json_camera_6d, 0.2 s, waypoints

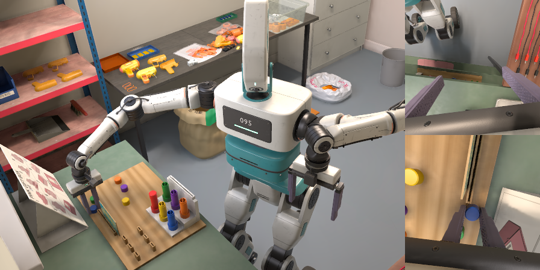R -448 301 1732, 9 80 59, -78 42 -46, 30. L 338 218 1295, 9 80 60, 79 31 -53, 128. Base. Camera 1259, -9 -80 -60
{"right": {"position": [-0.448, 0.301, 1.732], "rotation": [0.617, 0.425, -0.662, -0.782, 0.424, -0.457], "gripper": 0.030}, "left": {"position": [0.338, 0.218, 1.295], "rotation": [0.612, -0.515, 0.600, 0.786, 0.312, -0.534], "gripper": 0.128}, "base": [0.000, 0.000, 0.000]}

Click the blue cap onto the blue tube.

{"right": {"position": [-0.448, 0.293, 1.725], "rotation": [0.617, 0.425, -0.662, -0.783, 0.423, -0.457], "gripper": 0.022}, "left": {"position": [0.338, 0.219, 1.295], "rotation": [0.612, -0.515, 0.600, 0.786, 0.312, -0.534], "gripper": 0.128}, "base": [0.000, 0.000, 0.000]}
